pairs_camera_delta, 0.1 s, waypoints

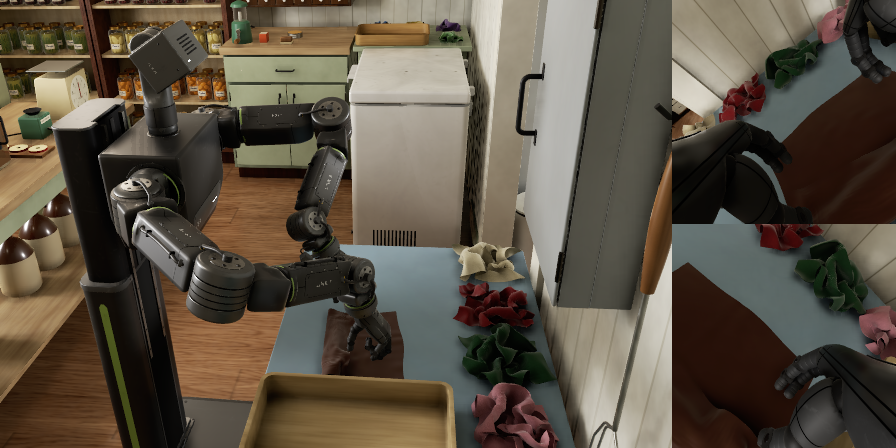R 55 258 1339, -36 80 48, 93 32 17, 38, tips 12 14 105, 20 64 105, 5 65 105, -8 34 55, -18 33 50. L 29 170 1480, -1 92 40, -100 -3 5, 43, tips 13 -11 105, 20 -67 105, 5 -67 106, -8 -34 56, -18 -33 50. Base. Camera 1675, -3 -88 -47

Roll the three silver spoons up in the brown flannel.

R: position x=-11 y=-11 z=-3 rotation rx=+1.4 ry=+5.2 rz=-8.4 grip=+4 thumb thumb_x=+1 thumb_y=-2 thumb_z=+0 index index_x=+0 index_y=+2 index_z=+0 middle middle_x=+0 middle_y=+1 middle_z=+0 little little_x=+0 little_y=+0 little_z=+0 | L: position x=-5 y=+2 z=-1 rotation rx=-0.9 ry=+1.2 rz=-2.1 thumb thumb_x=+0 thumb_y=+0 thumb_z=+0 index index_x=+0 index_y=+0 index_z=+0 middle middle_x=+0 middle_y=+0 middle_z=+0 ring ring_x=+0 ring_y=+0 ring_z=+0 little little_x=+0 little_y=-1 little_z=-1 | base forward=+0 left=+0 turn_left=+0.0
